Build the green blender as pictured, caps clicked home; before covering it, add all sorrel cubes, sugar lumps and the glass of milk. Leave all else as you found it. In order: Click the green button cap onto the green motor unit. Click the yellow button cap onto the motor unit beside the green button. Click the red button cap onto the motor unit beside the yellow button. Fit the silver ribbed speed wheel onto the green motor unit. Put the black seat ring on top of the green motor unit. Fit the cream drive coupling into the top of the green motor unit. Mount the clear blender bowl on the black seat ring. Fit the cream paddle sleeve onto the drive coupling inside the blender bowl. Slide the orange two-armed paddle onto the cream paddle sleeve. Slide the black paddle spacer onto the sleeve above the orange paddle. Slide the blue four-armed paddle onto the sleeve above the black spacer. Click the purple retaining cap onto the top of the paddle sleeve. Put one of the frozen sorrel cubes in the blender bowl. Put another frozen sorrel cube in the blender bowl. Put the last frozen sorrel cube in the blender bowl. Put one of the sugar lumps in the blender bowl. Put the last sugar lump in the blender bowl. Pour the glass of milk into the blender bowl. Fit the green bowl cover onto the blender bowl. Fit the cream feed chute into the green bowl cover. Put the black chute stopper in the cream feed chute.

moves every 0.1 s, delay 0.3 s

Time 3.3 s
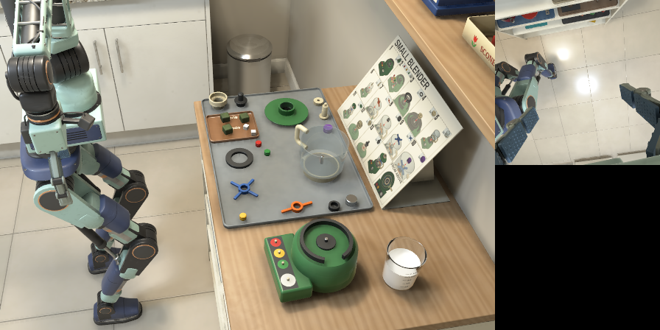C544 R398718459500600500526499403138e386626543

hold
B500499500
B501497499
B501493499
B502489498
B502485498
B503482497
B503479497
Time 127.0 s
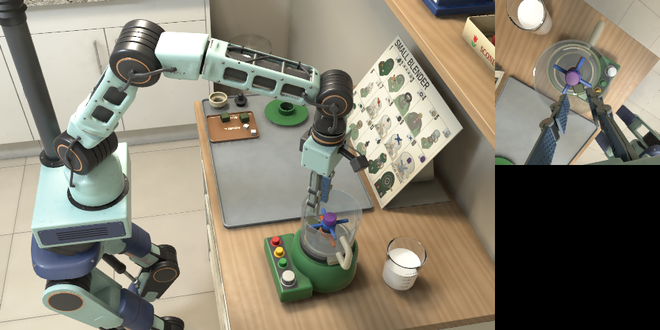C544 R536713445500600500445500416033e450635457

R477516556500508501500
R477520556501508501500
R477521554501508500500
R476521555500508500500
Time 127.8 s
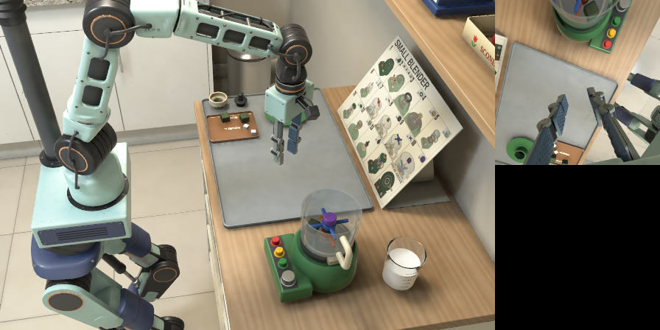C544 R518720488500600500429500430039e435626474

R477520556500508500500
R477521555501508500500
R476521555501508500500
R477521555501508500500
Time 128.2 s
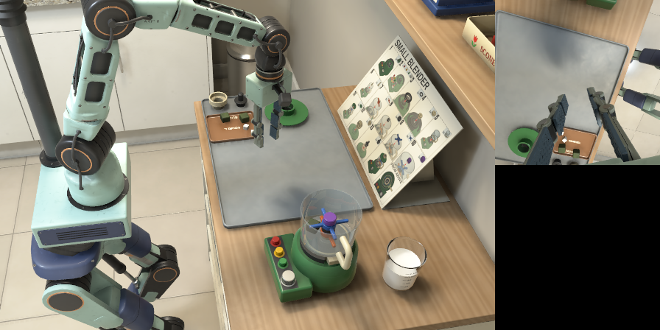C544 R509729512500600499420500440039e435626479

R477521556501508501500
R477521556500509500500
R477521555500509500500
R477520554501508500500
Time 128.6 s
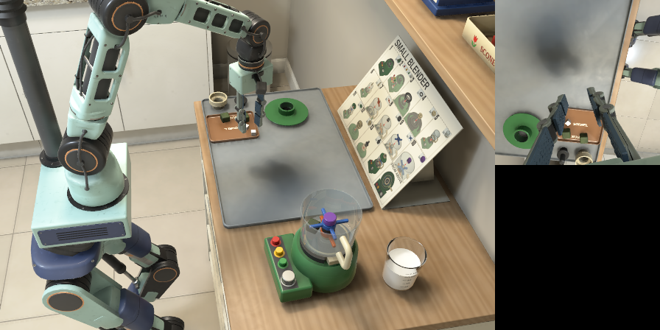C544 R498738536500600500414500449039e440628486

R477521554501508500500e518514527
R479520551501508500500
R483517541501506500500
R489513528501504500500
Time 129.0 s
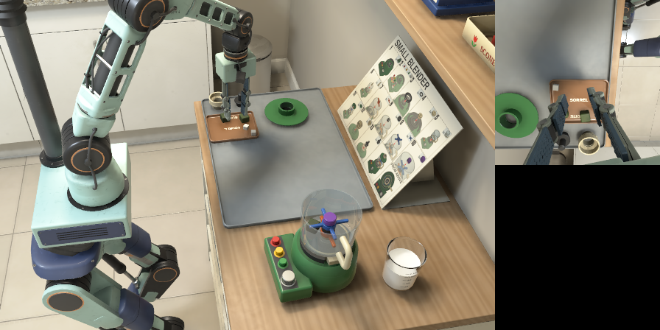C544 R488747560500600499408500461039e447633498

R494509514
R498507504
hold
hold
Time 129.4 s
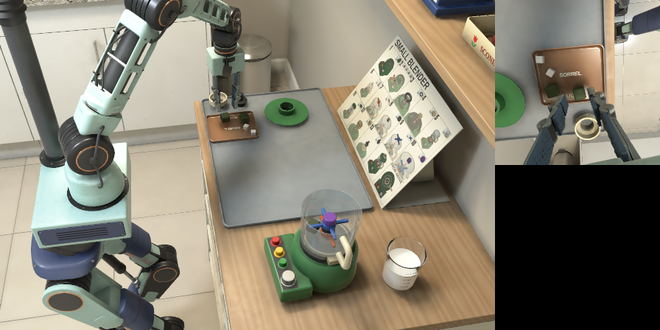C544 R483753574499600500406499467039e451638507

R501500500
hold
R500501500
R500507499499501499500
R499514498
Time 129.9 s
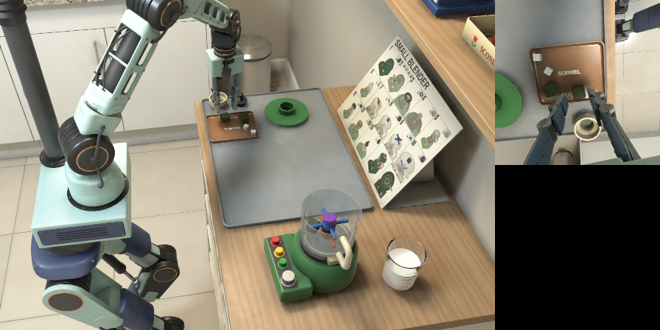C544 R483754574500600501406500467039e451638507

R499519498
R499519499
R499515500
R500510500
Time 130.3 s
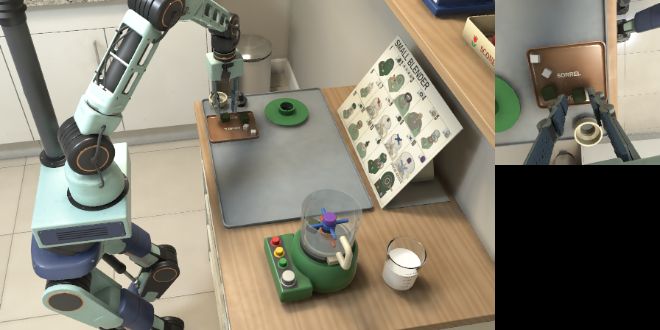C544 R483760573500600500405500468039e452640509

hold
hold
hold
R500500500500500500485
